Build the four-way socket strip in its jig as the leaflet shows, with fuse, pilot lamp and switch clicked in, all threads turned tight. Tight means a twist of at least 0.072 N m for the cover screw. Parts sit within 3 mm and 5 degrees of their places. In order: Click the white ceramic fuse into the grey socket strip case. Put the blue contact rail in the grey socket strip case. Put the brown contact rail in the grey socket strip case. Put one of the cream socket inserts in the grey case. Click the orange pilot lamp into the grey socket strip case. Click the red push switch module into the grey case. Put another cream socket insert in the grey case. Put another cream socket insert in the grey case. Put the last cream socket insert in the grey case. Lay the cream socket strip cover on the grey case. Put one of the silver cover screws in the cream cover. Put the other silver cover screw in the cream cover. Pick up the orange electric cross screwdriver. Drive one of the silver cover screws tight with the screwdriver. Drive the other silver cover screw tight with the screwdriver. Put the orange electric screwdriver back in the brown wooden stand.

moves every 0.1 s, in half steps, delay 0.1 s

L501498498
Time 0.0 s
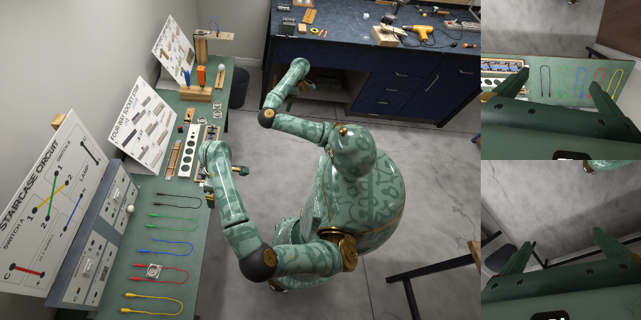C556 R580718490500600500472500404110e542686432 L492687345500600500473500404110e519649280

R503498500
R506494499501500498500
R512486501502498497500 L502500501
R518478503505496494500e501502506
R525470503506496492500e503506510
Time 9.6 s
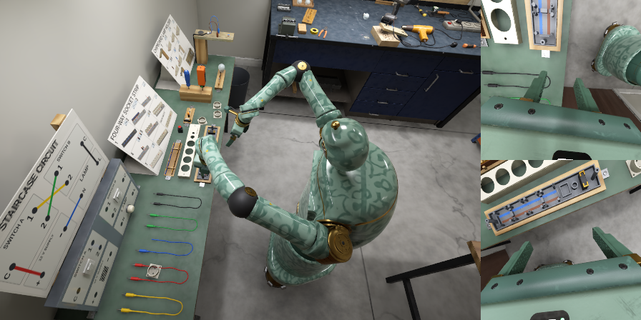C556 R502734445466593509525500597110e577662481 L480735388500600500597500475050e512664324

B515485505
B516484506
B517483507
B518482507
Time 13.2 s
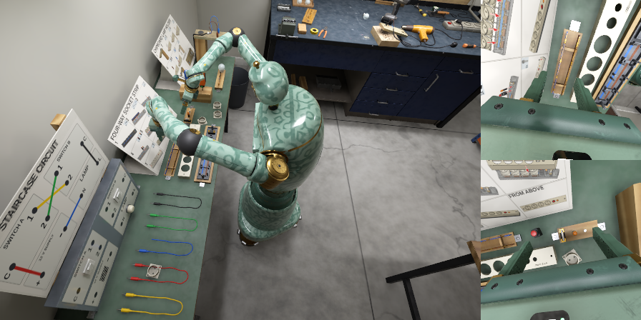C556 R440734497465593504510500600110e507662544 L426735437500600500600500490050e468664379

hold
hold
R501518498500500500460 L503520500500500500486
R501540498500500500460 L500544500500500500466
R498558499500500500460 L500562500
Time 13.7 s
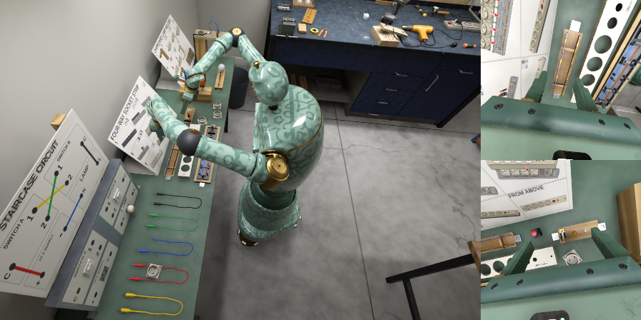C556 R440736496465593504510500600090e507662544 L426736437500600500600500490036e468665379

R498564499499498502460 L500570500
R500554500499498502460 L500560500
R501538498e492534504 L502542501
R501518498e498524506 L503520500
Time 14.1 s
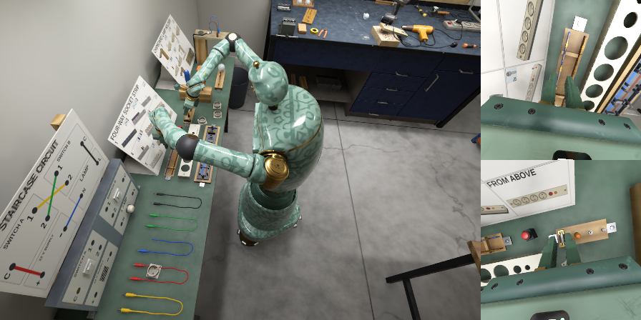C556 R439749496464593503509500600009e503669543 L426751437500600500600500490016e466673380

hold
hold
hold
L500500500
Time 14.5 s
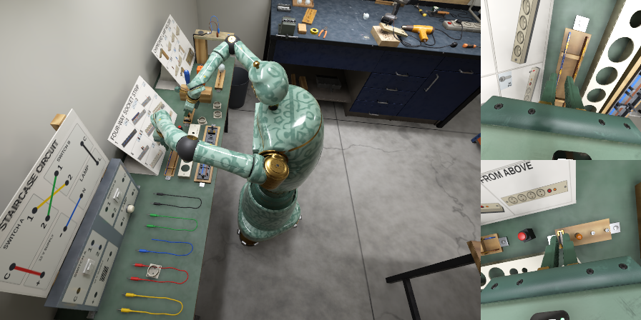C556 R439751496464593503509500600009e503672544 L426753437500600500600500490016e465674380

hold
hold
R500498500
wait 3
R501522498 L502520501
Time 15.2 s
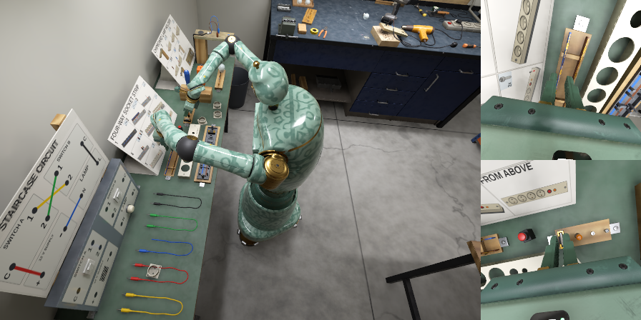C556 R439751496464593503509500600009e503672544 L426753437500600500600500490016e465674380

R501542496 L502540501
R500540497 L500542500
R501526498 L500528500
R504512498 L503514500
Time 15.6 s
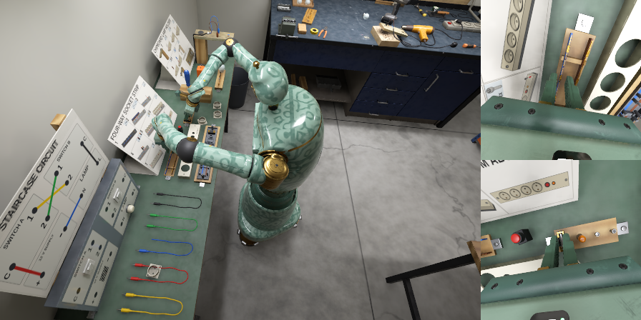C556 R439758496464593503509500600009e501676543 L426760437500600500600500490016e465679381

hold
hold
hold
R503502500500500500491 L500498500500500500484
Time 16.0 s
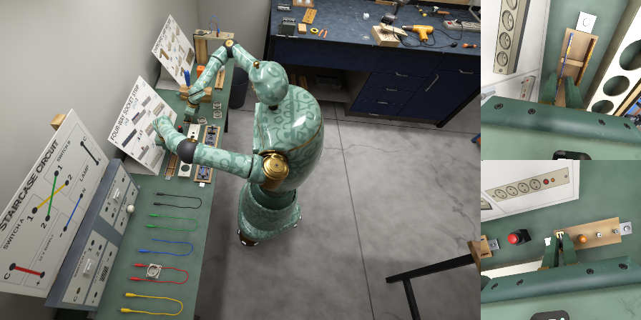C556 R439759496464593503509500600009e501677543 L426762437500600500600500490016e465680382

hold
hold
hold
hold
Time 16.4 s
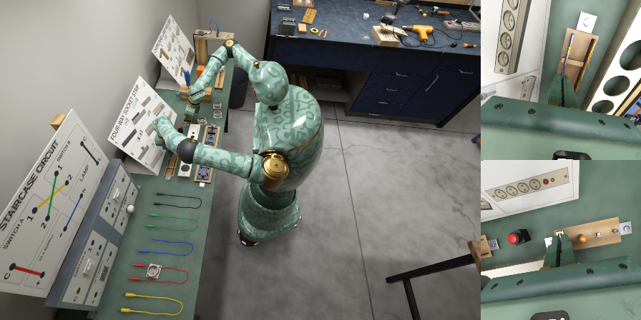C556 R439759496464593503509500600005e501677543 L426762437500600500600500490002e465680382

hold
L501486498
L504472498
L520462500
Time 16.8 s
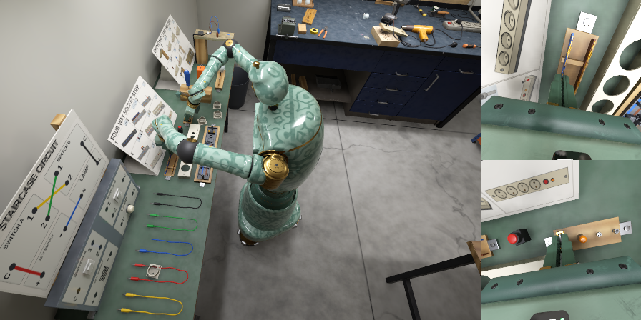C556 R439759496464593503509500600005e501677543 L426761437500600500600500490002e465679381

L542462501e506450485
L572464501e516424492
Re498502499 L596470502e531400508
L609478501e547394527
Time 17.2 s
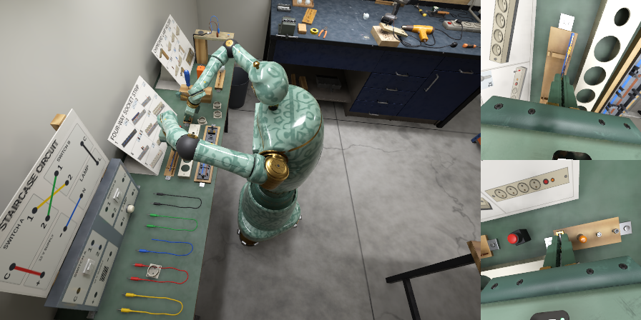C556 R439759496464593503509500600005e501677543 L435753437499600500600501490002e467668379

L610488497e555404536
L607494497e559420544
L601504498e557440547
L577516497e542466541
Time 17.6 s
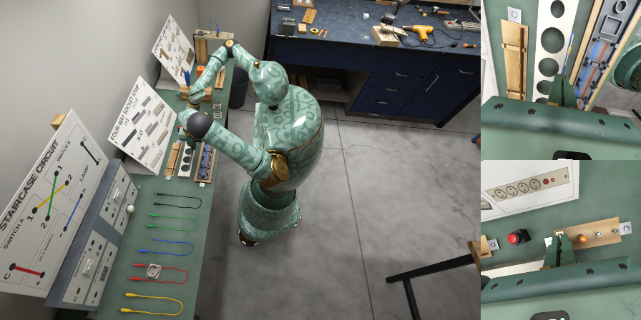C556 R439759496464593503509500600005e501677543 L459750437499600500600501490002e478646387

L550520497e525486531
L526514499e511496518
hold
hold
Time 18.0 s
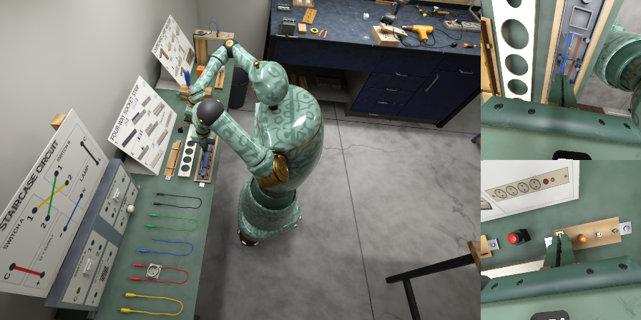C556 R439759496464593503509500600005e501677543 L471754436500600500600500491002e485642394

hold
L498508499
L498516496
hold
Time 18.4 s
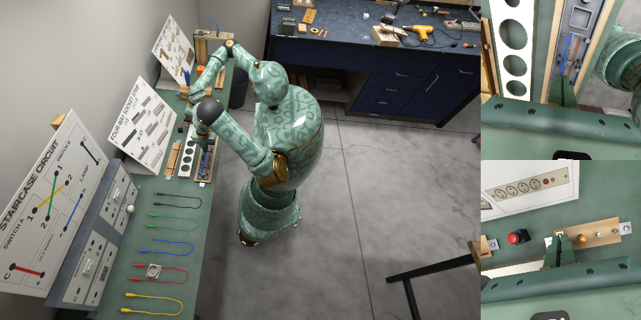C556 R439759496464593503509500600005e501677543 L471755436500600500600500491002e485642394

L501504498
L501514498
L500526500
L500526500
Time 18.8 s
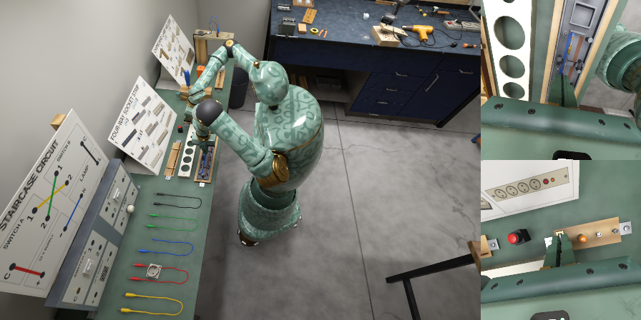C556 R439759496464593503509500600005e501677543 L471758436500600500600500491002e484644395

L500520500
hold
L501506498
hold
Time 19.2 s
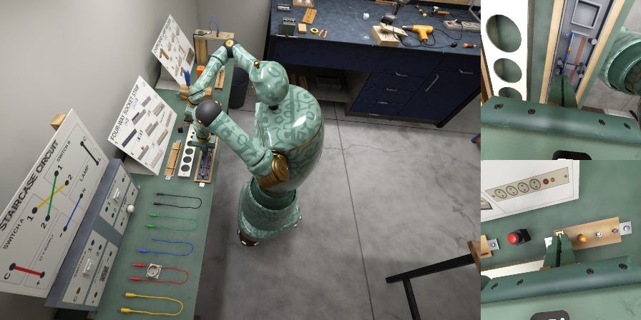C556 R439759496464593503509500600005e501677543 L471761436500600500600500491002e483646397

hold
L501506498500500500510
L501506498500500500508
L500504500
hold
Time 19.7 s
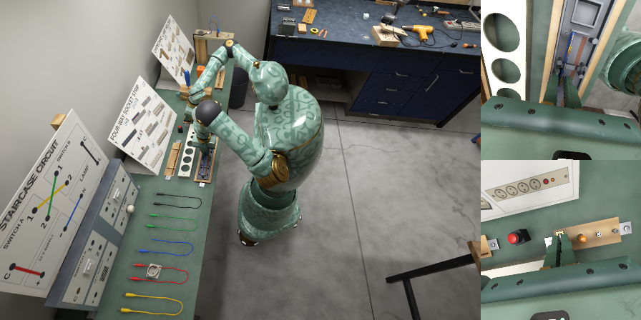C556 R439759496464593503509500600005e501677543 L471762436500600500600500491010e483647397

L502486501
L500464500
L501462498
hold
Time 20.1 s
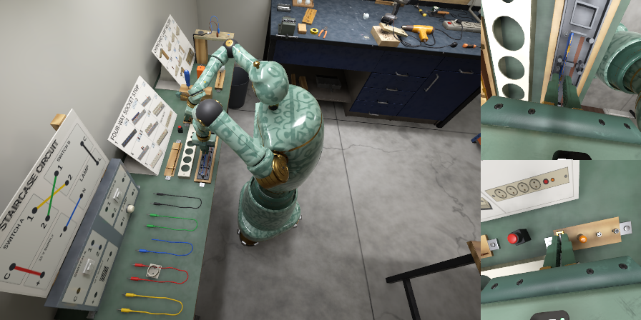C556 R439759496464593503509500600005e501677543 L471757436500600500600500491010e484644396

L500496500
L500500500
hold
L487496500
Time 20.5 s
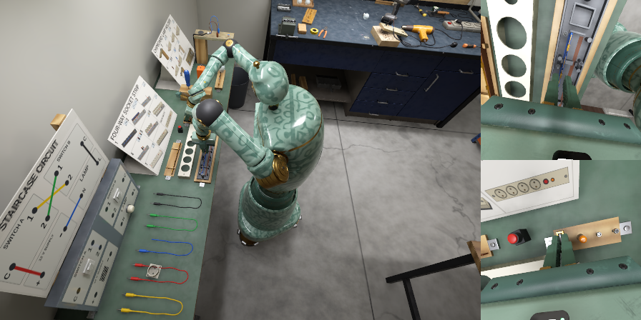C556 R439759496464593503509500600005e501677543 L471756436500600500600500491010e484643394

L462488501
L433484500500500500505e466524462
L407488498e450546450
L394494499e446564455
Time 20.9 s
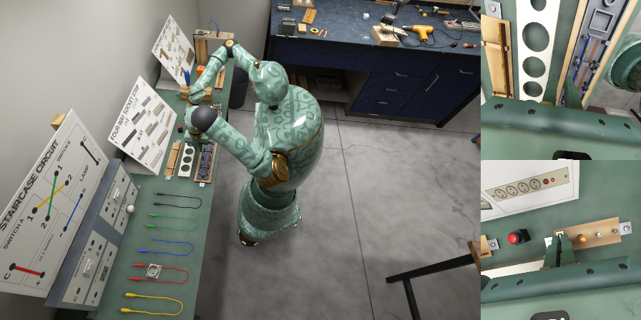C556 R439759496464593503509500600005e501677543 L460754436500600500600500490015e480646390

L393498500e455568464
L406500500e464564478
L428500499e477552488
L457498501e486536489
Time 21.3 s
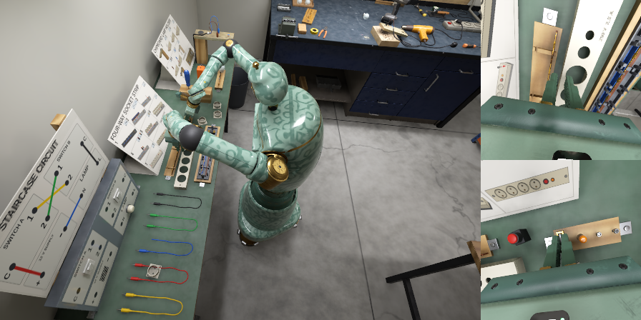C556 R439759496464593503509500600005e501677544 L438753436501600500600499491015e470660382

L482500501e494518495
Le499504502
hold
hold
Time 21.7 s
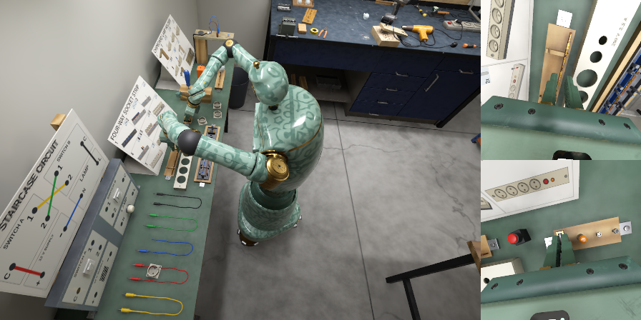C556 R439759496464593503509500600005e501677543 L434754436500600500600500490015e468666381

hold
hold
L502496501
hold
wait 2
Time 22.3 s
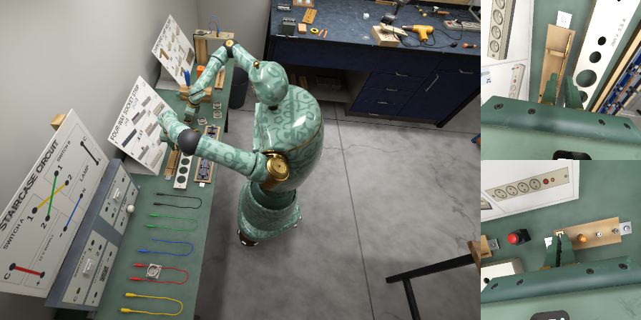C556 R439759496464593503509500600005e501677543 L434753436500600500600500490015e468665381

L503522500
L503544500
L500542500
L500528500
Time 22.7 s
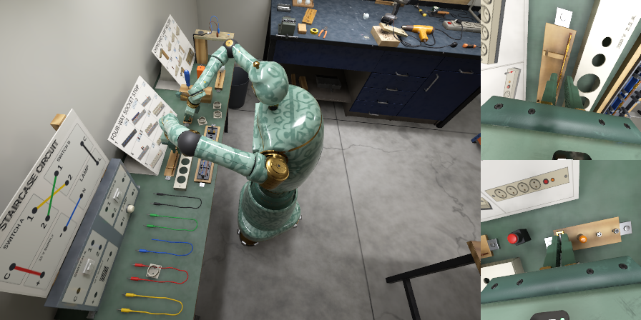C556 R439759496464593503509500600005e501677543 L434759436500600500600500490015e467668382

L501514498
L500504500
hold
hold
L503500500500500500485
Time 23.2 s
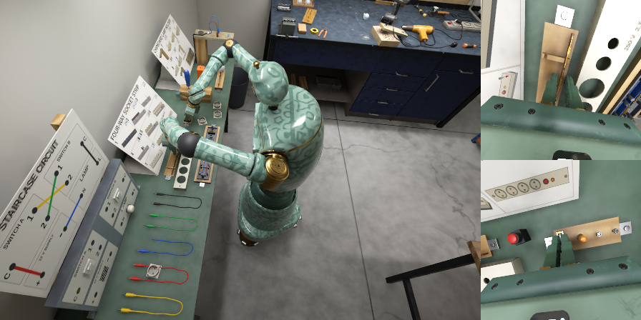C556 R439759496464593503509500600005e501677543 L434762436500600500600500490015e466671382

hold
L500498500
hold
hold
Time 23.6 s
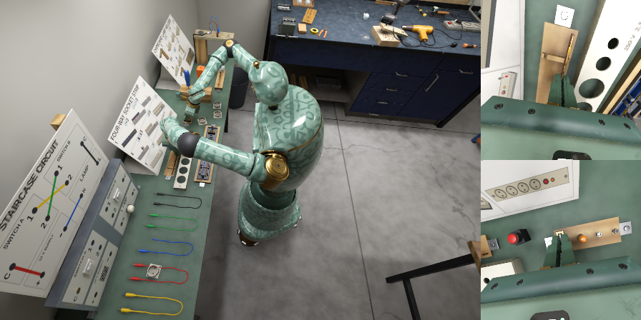C556 R439759496464593503509500600005e501677543 L434762436500600500600500490002e466671382

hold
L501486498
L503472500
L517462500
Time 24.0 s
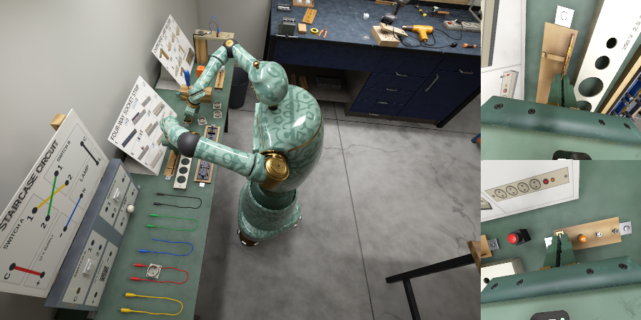C556 R439759496464593503509500600005e501677543 L434760436500600500600500490002e467670382

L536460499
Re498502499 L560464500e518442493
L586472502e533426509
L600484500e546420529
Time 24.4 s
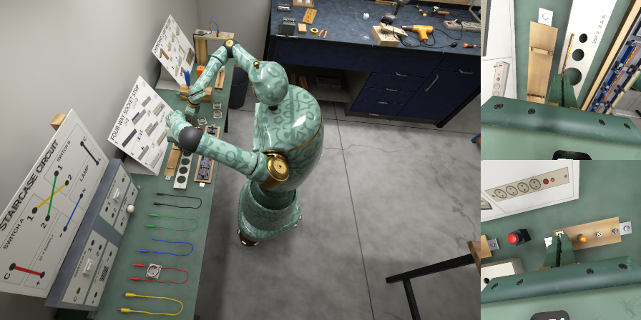C556 R439759496464593503509500600005e501677543 L444752436499600500600501490002e469660380

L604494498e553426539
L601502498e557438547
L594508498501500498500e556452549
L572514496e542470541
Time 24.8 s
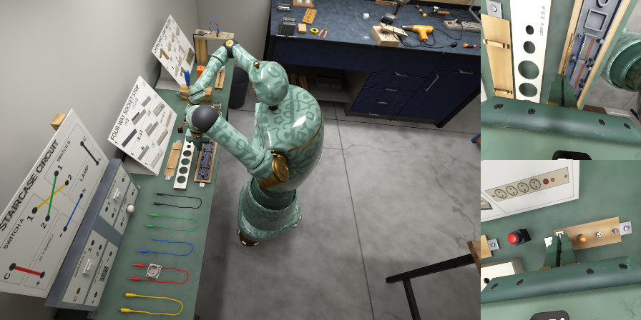C556 R439759496464593503509500600005e501677543 L466752436499600500600501491002e481644388

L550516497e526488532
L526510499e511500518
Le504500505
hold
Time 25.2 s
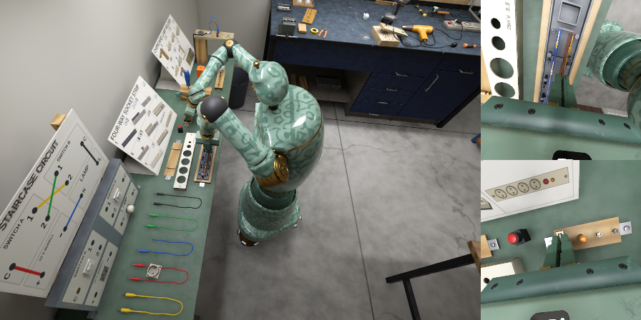C556 R439759496464593503509500600005e501677543 L475754435500600500600500491002e488640395

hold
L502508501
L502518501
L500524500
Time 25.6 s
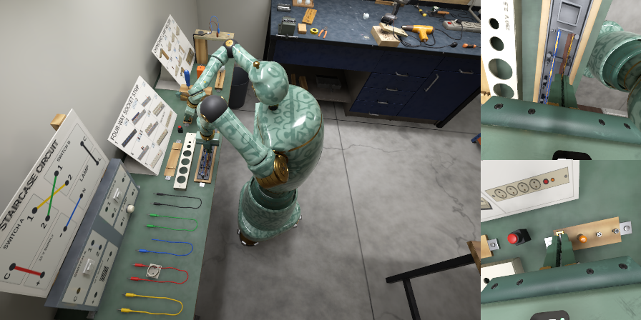C556 R439759496464593503509500600005e501677543 L476756435500600500600500491002e488640396

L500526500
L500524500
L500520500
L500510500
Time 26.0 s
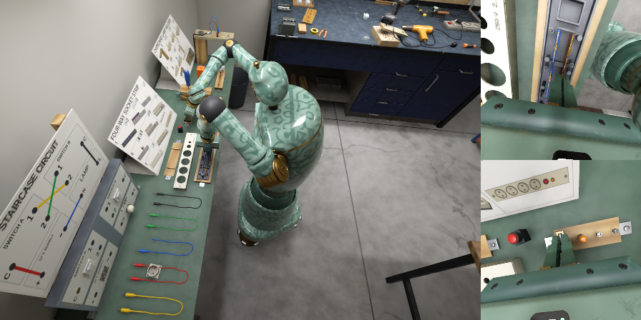C556 R439759496464593503509500600005e501677543 L475761435500600500600500491002e486644399

hold
hold
L500506500500500500510
L500506500500500500508
hold
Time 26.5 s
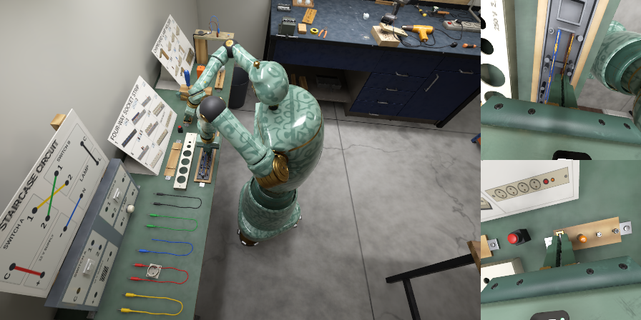C556 R439759496464593503509500600005e501677543 L475762435500600500600500491007e486644400

hold
L503486500
L503464500
L500462500
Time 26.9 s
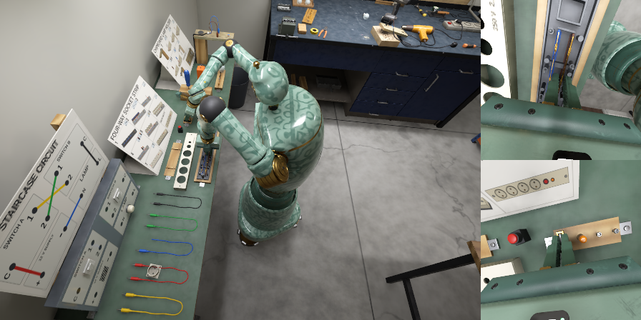C556 R439759496464593503509500600005e501677543 L475761436500600500600500491010e486644400

L500480500
hold
hold
hold
hold
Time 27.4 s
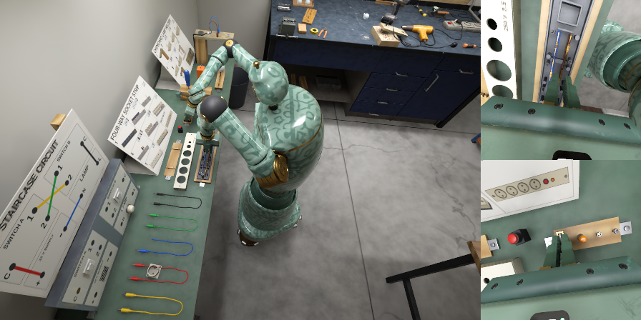C556 R439759496464593503509500600005e501677543 L475756436500600500600500491010e487641397

hold
L500502497
hold
L500500500
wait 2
R501490498 L493486472500504500505
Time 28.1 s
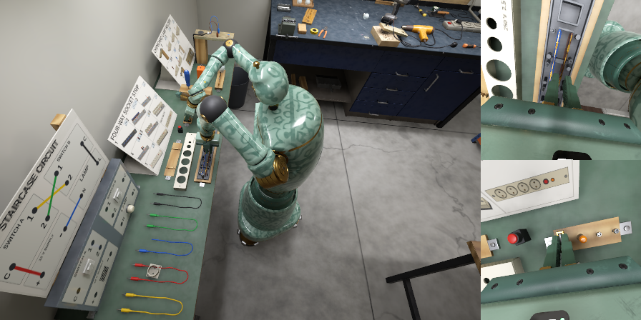C556 R439759496464593503509500600005e501677543 L475757435500600500600500491010e487641397

R504478498 L483472442500510500512
R517466488 L474474414500522500500
R534464478 L467482393500534500507
R556470465e507474500 L463490385500540500500e471502374
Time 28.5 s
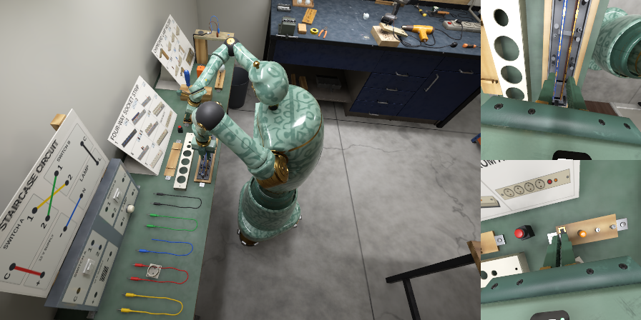C556 R442754494464593503509500600005e502675544 L471752421500600500598500478029e485637385

R577476453 L463494383498542499507e469524347
R588484446 L463498383498542499500e477542333
R590490442 L463500383499540502507e496552338
R587500443 L463502383499540502500e514566341
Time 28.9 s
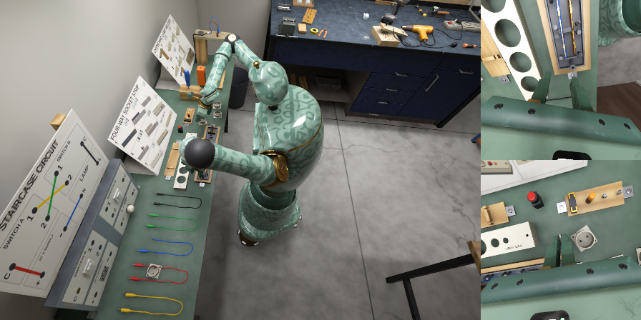C556 R459750484463593503509500600005e503670544 L462751395500600501586500449043e480641352

R583508449 L463504383497542500507e527584346
R561518461 L461504381497542500500e543600355
R538524476 L461504381497542500507e553600378
R518518489 L461506381497540500500e560596400
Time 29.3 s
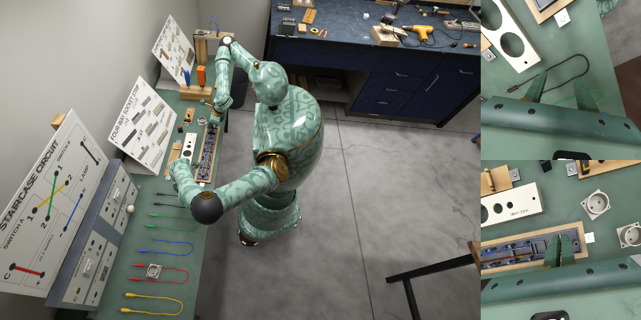C556 R474752474464593504509500600005e497670537 L454751369500600501565501424057e486659318

Re495504496 L463506383497540500507e560590423
R503500500 L462506380497542500500e556572445
L462506380497542500500e543544465
L462506380497540500500e535524476
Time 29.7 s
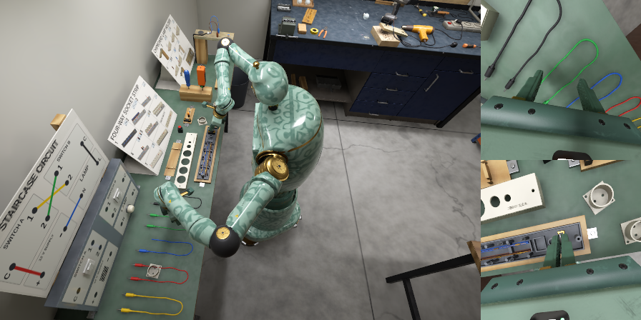C556 R475754473464593503509500600005e495671536 L445752344500600501537501407064e499679300

L463506383499540502500
L463506383500542500500
L463506383498542499503
L461508384497540500500
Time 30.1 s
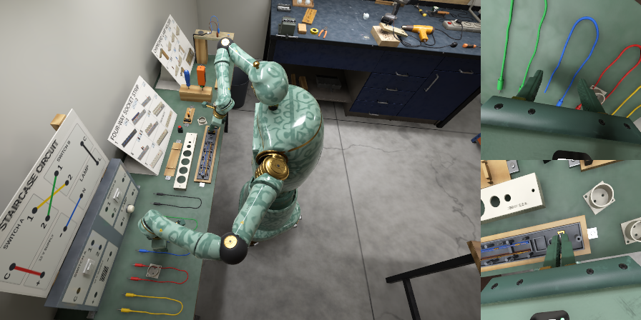C556 R475754473464593503509500600005e495671536 L437754317501600501507501400066e505683296

L462508390499534502500
L470504410499522502500
L480502436496512502500
L489500467
